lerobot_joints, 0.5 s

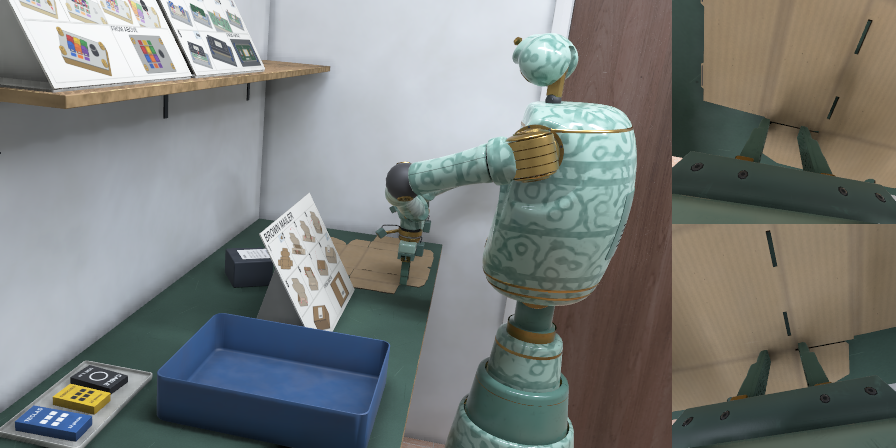R joints 56 52 -82 91 87 -80 53, 435 -312 835, 2 1 -100, 21 -98 0, 40. L joints 75 -3 -114 76 96 -76 120, 380 -56 835, 1 0 -100, 21 -98 0, 40. Torso joints 408. Base. Camera -123 1699 1499, 37 -89 -27, -91 -41 8
{"right_j1.pos": 56.0, "right_j2.pos": 52.3, "right_j3.pos": -81.8, "right_j4.pos": 91.4, "right_j5.pos": 87.4, "right_j6.pos": -79.9, "right_j7.pos": 53.0, "right_grip.pos": 36, "left_j1.pos": 75.0, "left_j2.pos": -3.1, "left_j3.pos": -113.9, "left_j4.pos": 76.0, "left_j5.pos": 96.1, "left_j6.pos": -75.8, "left_j7.pos": 120.2, "left_grip.pos": 36, "t1.pos": 407.5, "forward.pos": 0.0, "left.pos": 0.0, "turn_left.pos": 0.0}

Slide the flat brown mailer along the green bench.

{"right_j1.pos": 54.9, "right_j2.pos": 51.7, "right_j3.pos": -83.1, "right_j4.pos": 97.3, "right_j5.pos": 84.8, "right_j6.pos": -81.4, "right_j7.pos": 61.0, "right_grip.pos": 36, "left_j1.pos": 76.1, "left_j2.pos": 2.3, "left_j3.pos": -115.9, "left_j4.pos": 86.0, "left_j5.pos": 92.4, "left_j6.pos": -74.9, "left_j7.pos": 124.9, "left_grip.pos": 36, "t1.pos": 407.3, "forward.pos": -0.2, "left.pos": 0.0, "turn_left.pos": 0.0}
